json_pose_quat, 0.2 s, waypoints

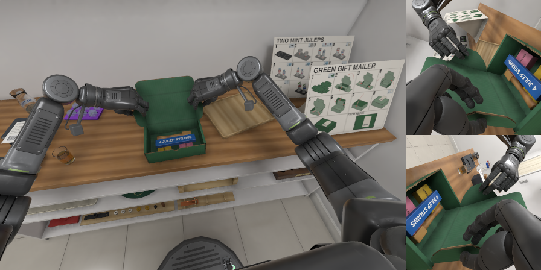R 567 -101 977, 44 26 -86, -15 97 21, 15, tips 15 25 124, 24 54 126, 6 57 125, -10 40 66, -21 39 60. L 567 110 977, 44 -26 -86, 15 96 -22, 20, tips 15 -23 124, 24 -58 125, 6 -59 125, -10 -40 66, -22 -39 60. Base. Head -12 48. Camera 88 -16 1385, 63 -14 -77, -21 -98 1
{"right": {"position": [0.567, -0.101, 0.977], "rotation": [0.232, -0.051, 0.964, 0.122], "gripper": 0.015, "thumb": [0.015, 0.025, 0.124], "index": [0.024, 0.054, 0.126], "middle": [0.006, 0.057, 0.125], "ring": [-0.010, 0.040, 0.066], "little": [-0.021, 0.039, 0.060]}, "left": {"position": [0.567, 0.110, 0.977], "rotation": [0.233, 0.046, 0.964, -0.124], "gripper": 0.020, "thumb": [0.015, -0.023, 0.124], "index": [0.024, -0.058, 0.125], "middle": [0.006, -0.059, 0.125], "ring": [-0.010, -0.040, 0.066], "little": [-0.022, -0.039, 0.060]}, "base": [0.000, 0.000, 0.000], "head": [-0.207, 0.839]}

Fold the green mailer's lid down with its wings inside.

{"right": {"position": [0.566, -0.095, 0.976], "rotation": [0.240, -0.036, 0.962, 0.128], "gripper": 0.010, "thumb": [0.015, 0.026, 0.124], "index": [0.024, 0.051, 0.126], "middle": [0.006, 0.052, 0.125], "ring": [-0.010, 0.040, 0.067]}, "left": {"position": [0.566, 0.105, 0.976], "rotation": [0.240, 0.032, 0.962, -0.125], "gripper": 0.015, "thumb": [0.015, -0.024, 0.124], "index": [0.024, -0.053, 0.125], "middle": [0.006, -0.054, 0.125], "little": [-0.021, -0.039, 0.060]}, "base": [0.000, 0.001, 0.000], "head": [-0.203, 0.838]}
